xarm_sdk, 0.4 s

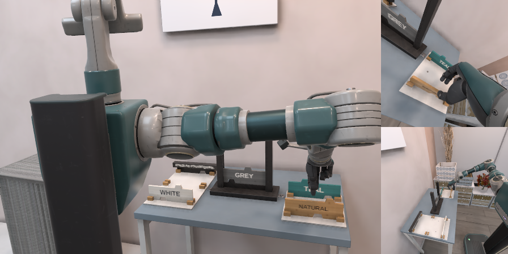R 405 -497 904, 1 0 -100, 99 -15 1, 25, tips 15 26 125, 23 67 126, 6 67 125, -10 40 66, -21 39 59. Base. Camera -635 -345 1371, 95 21 -24, 20 -98 -6
arm.set_servo_cartesian([404.5, -497.0, 904.1, 179.5, -0.2, 81.6])
arm.set_gripper_position(224)
arm.move_thumb(14.7, 26.5, 124.6)
arm.move_index(23.3, 66.9, 125.7)
arm.move_middle(6.0, 66.6, 125.2)
arm.move_ring(-9.8, 40.2, 65.7)
arm.move_little(-21.3, 38.7, 59.2)
base.move(0.0, 0.0, 0.0)

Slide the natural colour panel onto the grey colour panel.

arm.set_servo_cartesian([403.1, -497.2, 891.9, 179.5, -0.2, 81.6])
arm.set_gripper_position(155)
arm.move_thumb(14.7, 32.5, 124.6)
arm.move_index(23.4, 60.9, 125.7)
arm.move_middle(6.0, 61.6, 125.2)
arm.move_ring(-9.8, 40.2, 65.8)
arm.move_little(-21.0, 38.8, 59.2)
base.move(0.0, -0.1, 0.0)
